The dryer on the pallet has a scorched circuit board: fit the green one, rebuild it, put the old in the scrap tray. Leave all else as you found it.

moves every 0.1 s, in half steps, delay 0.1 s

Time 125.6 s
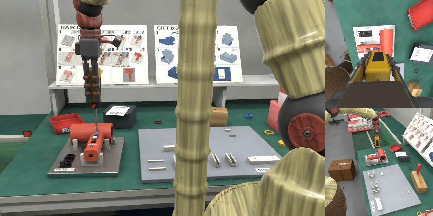C519 R447563472500600500495500600041e514458397

hold
hold
hold
R502498498
R503502496
R503508496
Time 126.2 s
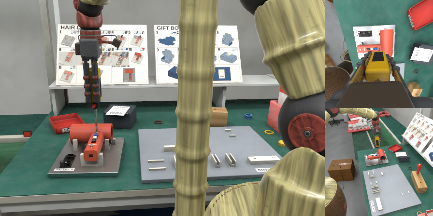C519 R447563471500600499495501600041e514458397

R502510498
R502512498
hold
hold
hold
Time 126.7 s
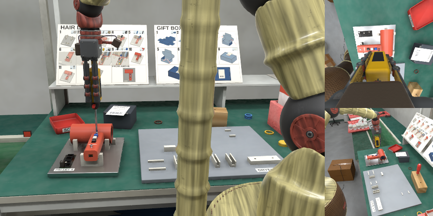C519 R447564472500600499495501600041e514459398

hold
R503510496
hold
R503508496
hold
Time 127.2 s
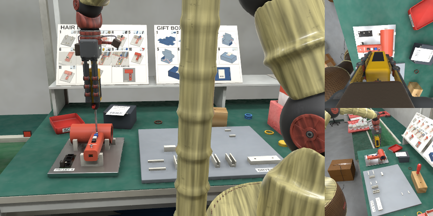C519 R447564472500600499495501600041e513459398

hold
R505508497
hold
R503508496
R503508496
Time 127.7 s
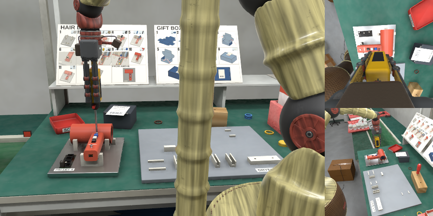C519 R447564472500600499495501600041e513459398

hold
hold
R505510497
hold
R503508496
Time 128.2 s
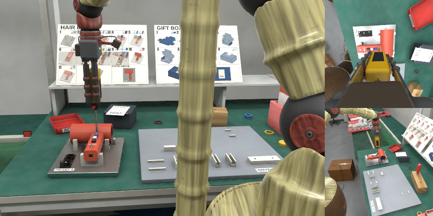C519 R447564472500600499495501600041e513459398

R503508496
hold
R505510497
hold
hold
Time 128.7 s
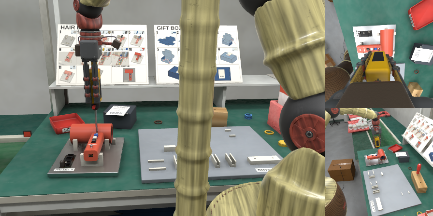C519 R447564472500600499495501600041e513459398

R503508496
hold
R503510496
hold
hold
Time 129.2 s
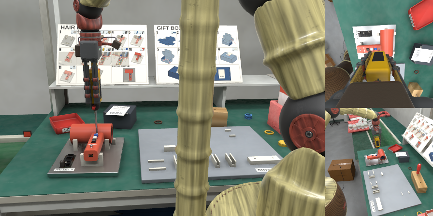C519 R447565472500600499495501600041e513459398

hold
hold
hold
R505510497
hold
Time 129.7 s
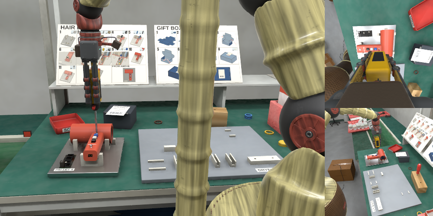C519 R447565472500600499493501600041e513459398

hold
hold
hold
hold
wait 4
R505510495500498500500
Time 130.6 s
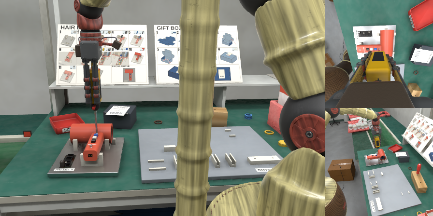C519 R447565472500600499493500600041e514459398

R505508495500494500500
R505508495500492500500
R503504496500492500500
R503494496
R503480494
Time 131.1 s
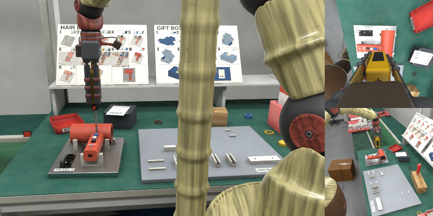C519 R447565472500600499488501599041e514459398

R505468493
R506460489
R506468473500502500500
R504476458500504498500
R505486440500504498500
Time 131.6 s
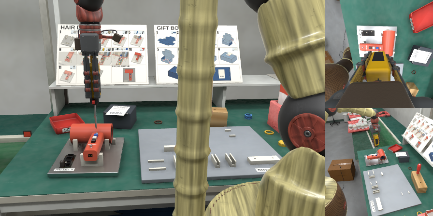C519 R448559468499600500489500599041e516456395

R504488428500506500500
R505490422500506500500
R506490428500506500500
R506498442498504500500
R504502458498504500500
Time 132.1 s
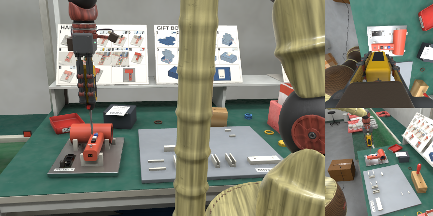C519 R449558450500600501494499600041e520448384

R502508474
R502510486
R503506494
hold
hold
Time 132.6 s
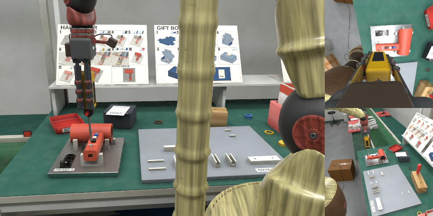C519 R449561446500600500495500600041e520447381

hold
hold
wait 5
R500500498
R500506498
R500508498
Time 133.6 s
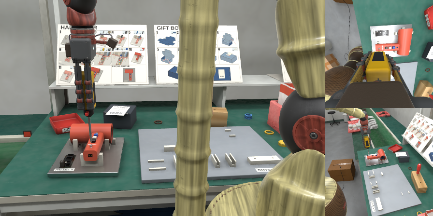C519 R449561446500600500495500600041e520447381

R500504498
hold
hold
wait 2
R502496498
R502502498
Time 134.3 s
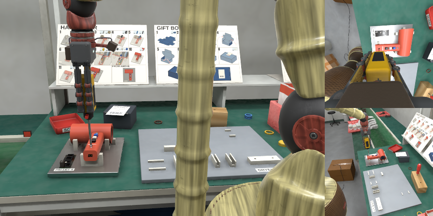C519 R448563446500600500495500600041e519448382

R502506498
R502508498
R503510496
hold
hold
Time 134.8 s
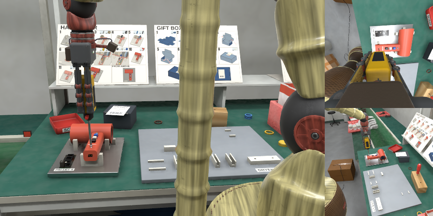C519 R448564446500600500495500600041e519449383

R502512498
hold
R503510496
R503510496502500502500
hold
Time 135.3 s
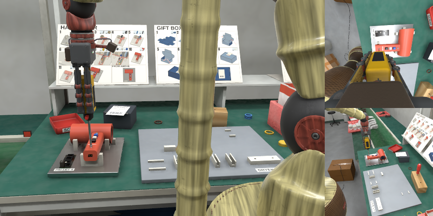C519 R448564446501600499495501600041e518449383

hold
hold
hold
hold
hold
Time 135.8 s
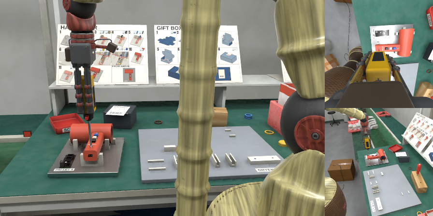C519 R448564446500600499495501600041e518449383

R503508496
R505510497
hold
hold
hold
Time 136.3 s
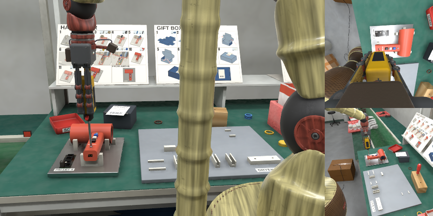C519 R448564446500600500495500600041e518449383

hold
hold
R503508496
R503510496
hold
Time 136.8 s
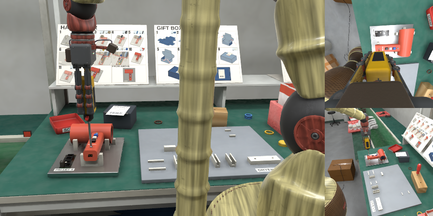C519 R448564446500600500495501600041e518449383

hold
hold
hold
hold
hold
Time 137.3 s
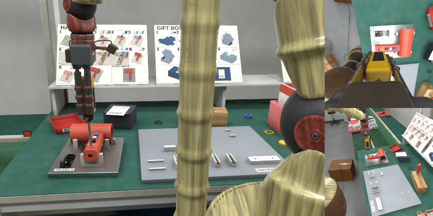C519 R448565446500600500495500600041e518449383

R505508497
hold
R503510496
hold
hold
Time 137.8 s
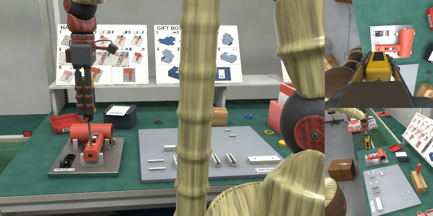C519 R448565446500600499494501600041e518449383

hold
hold
hold
hold
hold
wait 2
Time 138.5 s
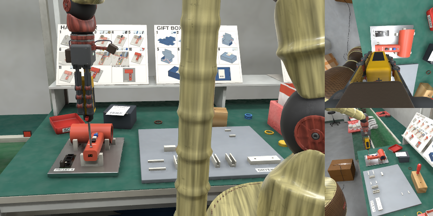C519 R448565446500600500493500600041e518449383

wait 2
R505508495500498500500
R505508495500494500500
R505508495500492500500
R505504497500492500500
R505490497
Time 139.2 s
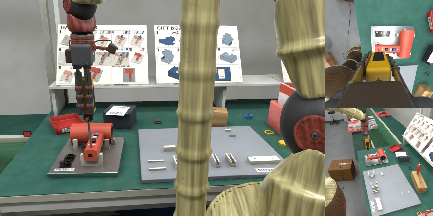C519 R448565446500600500489500599041e518449383

R505472497
R508452499
R514440504
R530444518
R547456535500502500500
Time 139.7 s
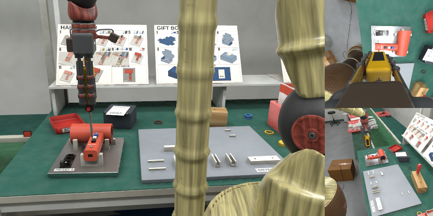C519 R449558447500600500488500599041e521446381

R565470554500504500500
R575476565500504500500
R581482568500504500500
R583484569502504498500
R585486569502504498500
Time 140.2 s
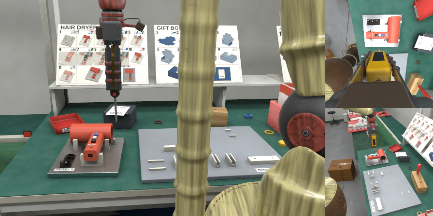C519 R468550464499600499491501600041e529444385

R585486569502504498500
R585488569502504500500
R583488569502504500500
R583488569500504498500
R583486569500504498500
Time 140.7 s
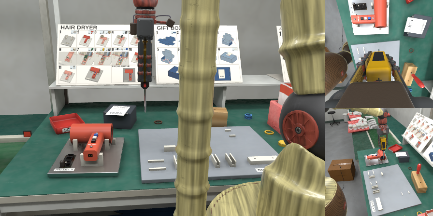C519 R491548483499600499495501600041e537446393

R585488571502504498500
R585490569502506498500
R585494569
R585496569502504500500
R585500569502504500500
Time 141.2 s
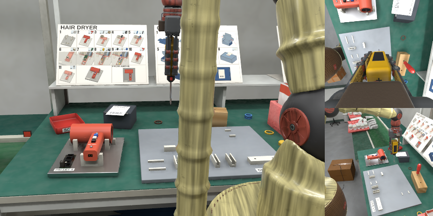C519 R513547502500600499499501600041e543450404

R583502569502504498500
R583506569502504498500
R583508569502504500500
R583510569502504500500
R583510569502504498500
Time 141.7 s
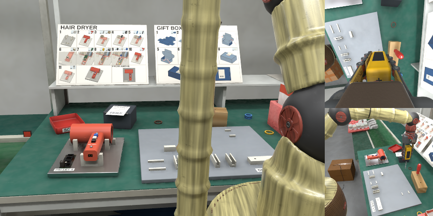C519 R535549522499600499502501600041e551459418

R583514567502504498500
R580514564502506500500
R571516557
R558520547502504498500
R544526533
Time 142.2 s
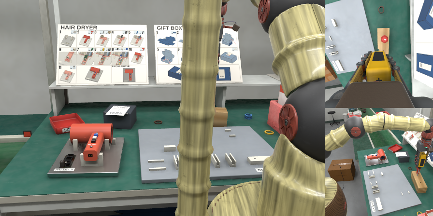C519 R555554540499600499506501600041e560474433

R529532520
R515530508502500500500
R506524499
R503510496
hold
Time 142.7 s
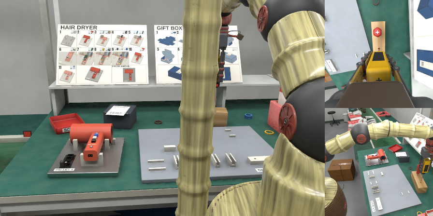C519 R560563544499600500507500600041e563483438

hold
hold
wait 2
R501496492
hold
R503494494
